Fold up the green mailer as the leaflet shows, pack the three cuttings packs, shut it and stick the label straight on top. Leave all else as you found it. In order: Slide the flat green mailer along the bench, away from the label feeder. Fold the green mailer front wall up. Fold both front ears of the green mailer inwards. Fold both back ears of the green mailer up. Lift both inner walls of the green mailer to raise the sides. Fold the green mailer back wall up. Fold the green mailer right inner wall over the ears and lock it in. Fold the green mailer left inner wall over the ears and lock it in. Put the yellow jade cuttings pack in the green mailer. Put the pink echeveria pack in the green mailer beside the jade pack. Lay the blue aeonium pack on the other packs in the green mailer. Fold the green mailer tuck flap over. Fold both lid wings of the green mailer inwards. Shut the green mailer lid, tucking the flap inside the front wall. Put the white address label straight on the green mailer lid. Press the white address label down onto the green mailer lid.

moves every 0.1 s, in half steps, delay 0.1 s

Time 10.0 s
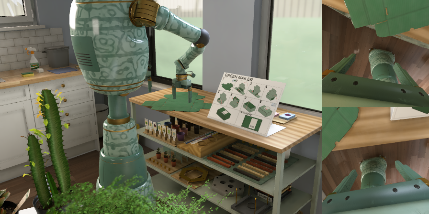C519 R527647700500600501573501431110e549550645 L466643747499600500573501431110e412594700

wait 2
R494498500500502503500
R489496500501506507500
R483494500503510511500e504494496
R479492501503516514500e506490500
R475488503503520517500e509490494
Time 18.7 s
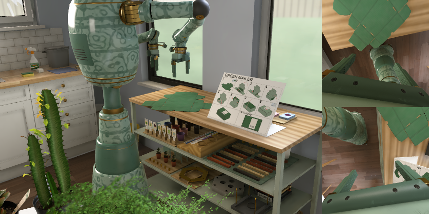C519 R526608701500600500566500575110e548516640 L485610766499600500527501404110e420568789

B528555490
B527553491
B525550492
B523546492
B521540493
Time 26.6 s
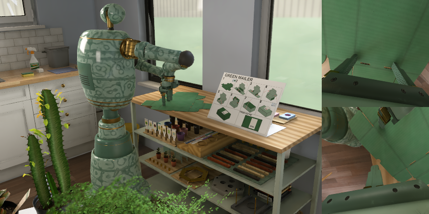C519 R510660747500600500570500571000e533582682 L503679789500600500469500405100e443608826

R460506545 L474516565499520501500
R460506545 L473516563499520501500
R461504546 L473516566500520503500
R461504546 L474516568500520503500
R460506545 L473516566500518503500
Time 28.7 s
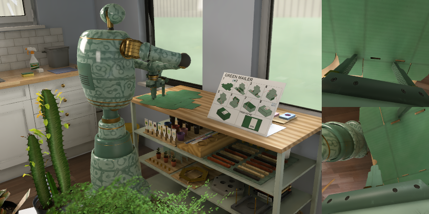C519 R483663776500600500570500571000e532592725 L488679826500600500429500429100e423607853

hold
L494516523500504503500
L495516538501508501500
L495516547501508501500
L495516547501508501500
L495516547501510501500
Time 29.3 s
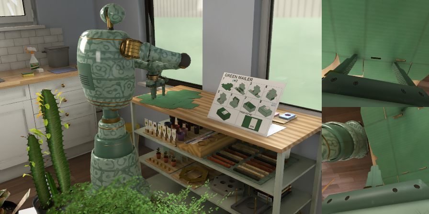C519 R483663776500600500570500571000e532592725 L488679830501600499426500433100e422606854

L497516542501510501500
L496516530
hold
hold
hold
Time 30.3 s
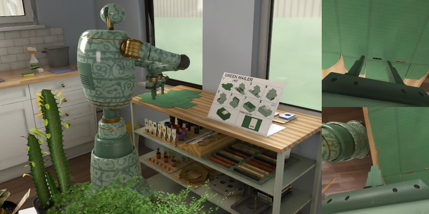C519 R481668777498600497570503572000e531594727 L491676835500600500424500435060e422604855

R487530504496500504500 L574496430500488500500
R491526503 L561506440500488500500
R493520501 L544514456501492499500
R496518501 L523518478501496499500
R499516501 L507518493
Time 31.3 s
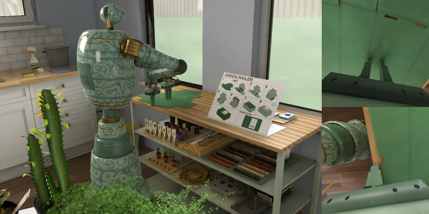C519 R479678778495600495570507571000e527602729 L507679820500600500431500428021e440605835

R514504514
hold
R507504507
L499516499
hold
R507502507
R507490507
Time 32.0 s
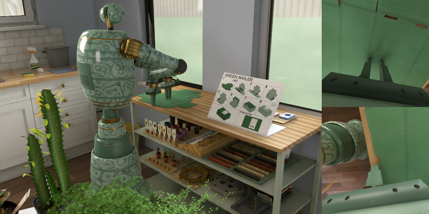C519 R480678779495600494569508572000e527602729 L507679820500600501431500428021e440605835

R508478509
R511470511
R513468513
R514468514
R517468517
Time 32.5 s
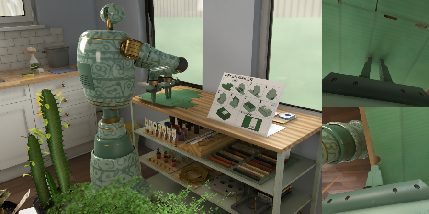C519 R481673780495600494569508572000e528598730 L508679820500600501431500428021e440605835

R520470520
R521474521
R517484517
hold
hold
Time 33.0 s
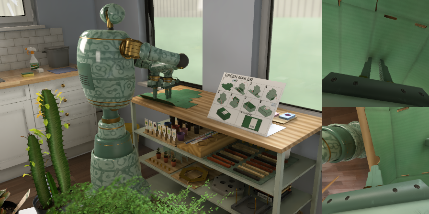C519 R484666783494600494569508572000e530593731 L508679820500600501430501428021e440605835

R497504497513500487500
R486510489524500476500
R482524484527500473500
R482538484527500473500
R490544490527498473500
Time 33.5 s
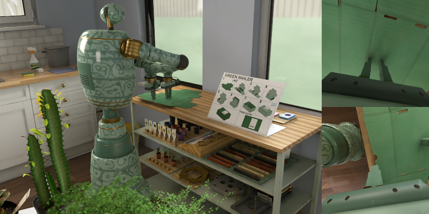C519 R481669781508599507569489571000e529596730 L508679820500600501430500428021e440605835

R499538499526498478500
R511508511517500486500
R521478521
R527460527
R535454536
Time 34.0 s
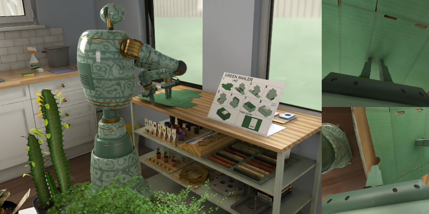C519 R481674781523594524566466567000e527603729 L508679820500600501430500428021e440605835

R544460544
R551470548506500494500
R553484551511500489500
R555498553516500482500
R552512550519500479500
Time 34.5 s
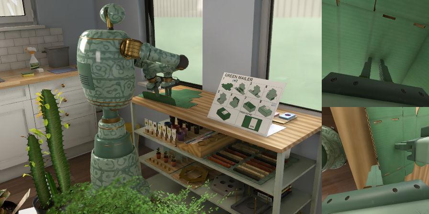C519 R491665792526592528564462566000e529595730 L508679820500600501430500428021e440605835

R548528546519500482500
R538538536517500483500
R527538524514500486500
R504506501501500499500
R483480480487500513500
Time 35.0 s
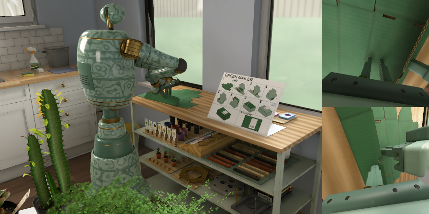C519 R501670802541581542556441558000e527601730 L508679820500600501430500428021e440605835

R464472460477500522500
R448472447476500524500e513470502 L496514499
R448490447480500520500 L496502499
R455506452483504517500 L494486497499498501479
R476508447489524520500 L485474490499486501500
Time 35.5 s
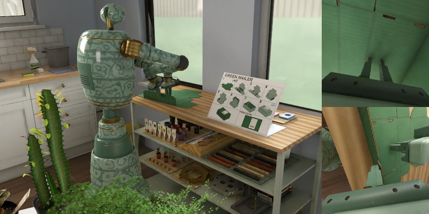C519 R491665791527592529564460566000e529596730 L507679820500600500430500428022e440605836

R499504442493544524500 L470468484500474500500
R516504442496554524500 L458476491500464500500
R526504444496558524500 L449482508500458500500
R536502448496558518500 L438486528499450501500
R544504451494560514500 L428490540499444501500
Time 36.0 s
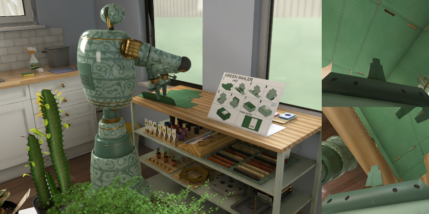C519 R492666777515598514591481537000e532596718 L499673818500600500451500413000e434604845

R548504452494562514500 L425494546499442501500e437486562
R551504452496562513500 L426494548499442501500
R551504452496560513500 L426492548500442503500
R553504454496560513500 L425492546500442503500
R553502465496560510500 L425494543499442501500
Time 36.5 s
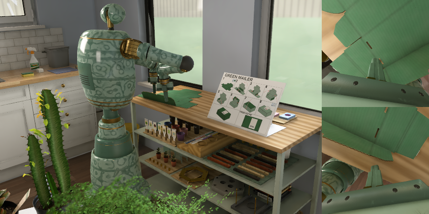C519 R506667764506600503598495481000e534592700 L479670830500600500503500400000e416600861

R554502483497560508500 L425496538500440500500
R557504509499556504500 L428498515500442503500
R555504527499548501500 L432502488500444503500
R534502523500528500500 L439504470500448503500
L449504466500454500500
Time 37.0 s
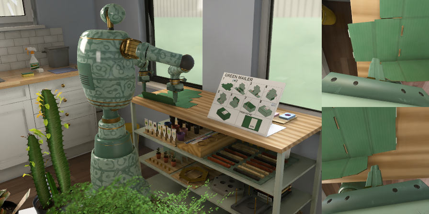C519 R521668762499600500575500434000e535590695 L460669835500600500555500416000e398597869

R500498500 L469502477500472500500
L489502491
hold
hold
hold
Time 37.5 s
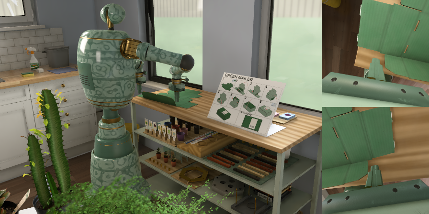C519 R522668763500600500572500431000e535590696 L453670830500600500572500431000e395598869

hold
R499500499
R497500497
hold
hold
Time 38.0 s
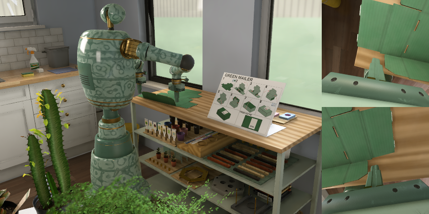C519 R522668763500600500572500431000e535590696 L453670830500600500572500430000e395598869

hold
R486500508 L509500486
R477498517 L520500475
R491492525 L528492492
R512486535 L535484513
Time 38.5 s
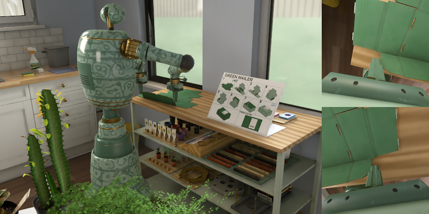C519 R519668765500600500572500431000e535590698 L456670827500600500572500430000e398599868

R517482545 L544482516
R505482551 L549482507
R494486554 L552486496
R484492552 L552490485
R477496548 L548494478
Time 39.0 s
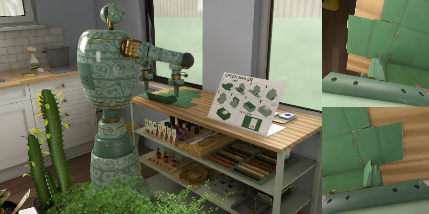C519 R522664778500600500572500431000e536589708 L468666830499600500572501431000e406596867

R470496544 L543496472
R467502538 L536500468
R466506531 L530506465
R459510518 L517510458
R460510505 L506510460
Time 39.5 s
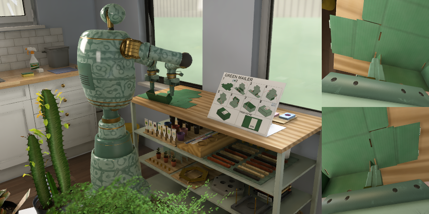C519 R513664788500600500572500431000e534590720 L478666822499600500572500431000e418597861

R496500501 L501500496
R538488502 L500488540
R571488495 L495488572
R586496491 L492498586
R592506499497502497500 L501508592501500501500
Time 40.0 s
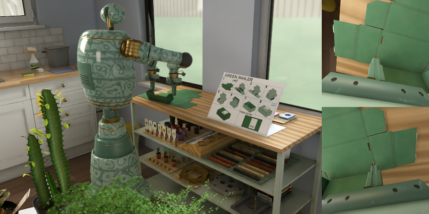C519 R521664788500600500572500431000e534590720 L478665830500600500572500430000e417596862

R592514513496502496500 L513514593504500504500
R592520525497500494500 L523520592504500504500
R590522529496498493500 L529522589506500503500
R579520526496500493500 L526520578507500504500
R563516522497500494500 L522514565
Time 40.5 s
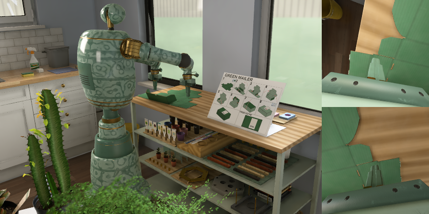C519 R546668793503600496572495431000e532592725 L482670855496600503572505430000e415597863

R537508512 L514506537504500501500
hold
L501498499
hold
hold
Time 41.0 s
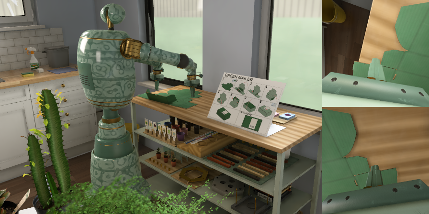C519 R552670795505600495572493431000e530593731 L484672862494600505572507431000e418597861

hold
R501500501
hold
hold
hold
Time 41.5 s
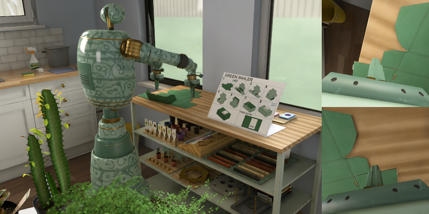C519 R552670796505600496572493431000e530594732 L485672862494600505572507431000e418597861

R500518506 L503518500
R501538510500502500500 L507536501
R500542508 L507540501
R499534504 L504532499
R496518504 L503518494
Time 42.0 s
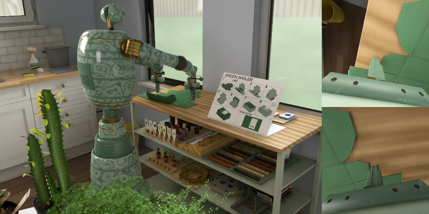C519 R552677797504600495571493430000e527597736 L486679862494600505572507431000e420600858

R493506507 L506506492
R489504511 L510506487
R487504513 L513508485
R491504508 L510508487
R494504506 L509506489
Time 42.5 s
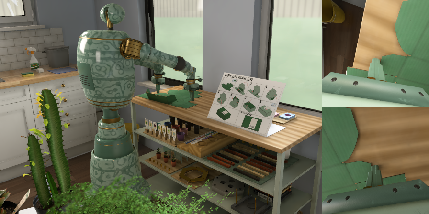C519 R551678799506600495571493430000e525598738 L487679861494600506572509431000e422601856

R494494506 L509496489
R494482506 L507484490
R493472507e510480499 L506474492
R487470510 L506470489
R486472511 L510470487
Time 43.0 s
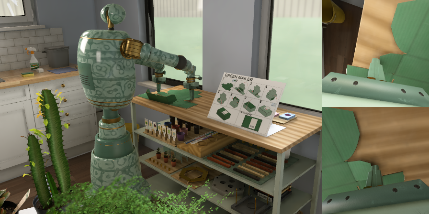C519 R551675799506600495571492430000e526596737 L488676860494600506572509431000e422600857

R484474513 L513474485
R483476517 L516476482
R481480518 L516480482
R484490515 L513488485
hold
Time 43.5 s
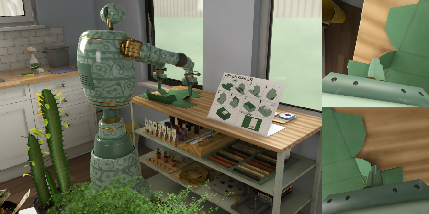C519 R548668801506600494571492430000e527593737 L490670858494600506572509431000e424597857

hold
hold
R503502497508500509500 L496504501490502490500
R511506489517498517500 L487506510482502481500
R517520480518500519500 L481518518482500481500
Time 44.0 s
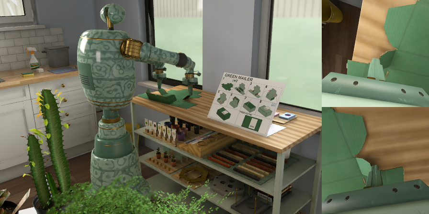C519 R549668801502600498571498430000e528593736 L490670858498600501571502430000e422597859

R519532479517500517500 L481528518483500483500
R510538487517500517500 L489536508483500483500
R500532500518500516500 L500532500483500483500
R487504513513500510500 L511506489489500489500
R477476520 L520476478
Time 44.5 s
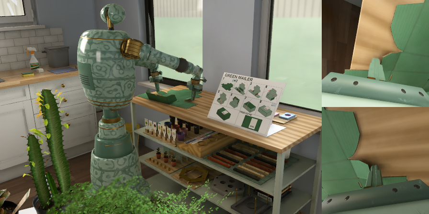C519 R551677799486598514570520432000e528599730 L487678861514598486570480431000e411604862

R470458529 L529458469
R459456541 L539456456
R449472551504500504500 L548472447496500499500
R452488551504500504500 L550486448494500497500
R452504548506500506500 L547502451493500493500
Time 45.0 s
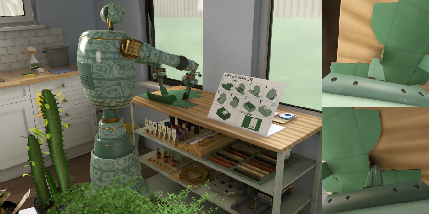C519 R542668808484597516570522432000e529596732 L497669851515598484570478432000e417601860

R452520545507500507500 L543520452492500491500
R462536535508500509500 L534538463493500493500
R476540524507500507500 L524540476496500493500
R497508503501500501500e499498504 L503508497500500497500
R517470483496500496500 L481470515503500503500
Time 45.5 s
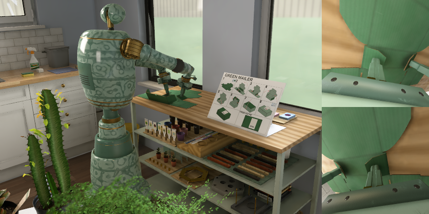C519 R532675817478595521568530433000e523601739 L506676842521595479568470433000e425606852

R536458462493500493500 L463458536507500507500
R546468449492500491500 L452468548508500509500
R548488449493500493500 L450488549507500507500
R544504454494500494500 L452504545506500506500
R537504444492500491500 L443506539508500509500
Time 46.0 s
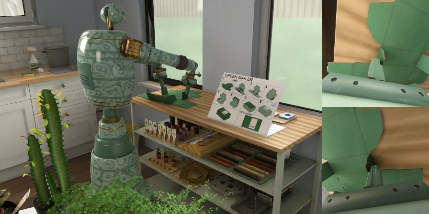C519 R543668806484598515570522432000e529596732 L495669853516598485570478432000e417601860

R533498428487500487500 L429498533513500513500
R523498410486500486500 L409498525514500514500
R512504395485500487500 L394504515514500514500e432482533
R508508388485500487500 L388510509513500516500
R506508390487500487500 L390510508513500516500
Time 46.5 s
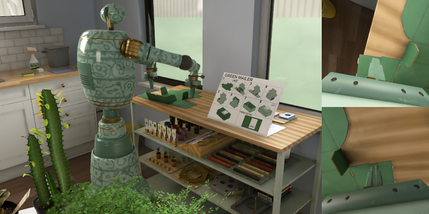C519 R550669783496600504572505430000e534593717 L472670859504600496572494430000e402598868

R505508400489500489500 L400508506511500514500
R503506415489500491500 L415506505510500513500
R502504451492500494500 L449504502
hold
R500500500 L499502501
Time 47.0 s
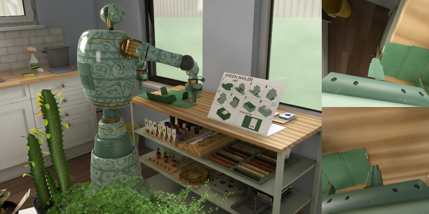C519 R552670763505600495571493430000e535591699 L452671860495600504572507431000e387596871

hold
R500502500 L499502499
R499518501 L499516496
R499534501500498500500 L499532493
R499538501e497514511 L500536494
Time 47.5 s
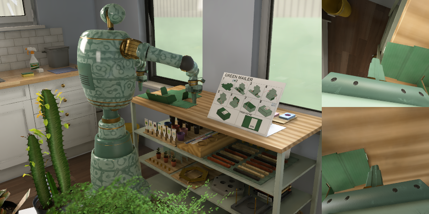C519 R552673763505600495572493431000e535592700 L451674860494600504572507431000e387596871

R497534503e497510511 L501530496
R494518506 L506516494
R491504506 L507504493
R489504508 L507500490
R486504511 L506500492
